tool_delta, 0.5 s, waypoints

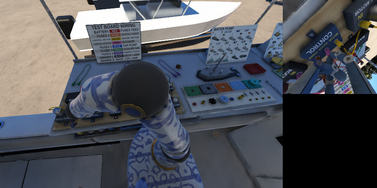R -311 567 290, -28 85 45, -44 -53 72, 15, tips 0 28 100, 9 3 147, -9 4 147. Base. Head -8 55. Camera 649, 0 82 58, 100 0 0

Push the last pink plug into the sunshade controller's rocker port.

R500496504499500500487t500500500i494501498m506500497 B500499500 E500499
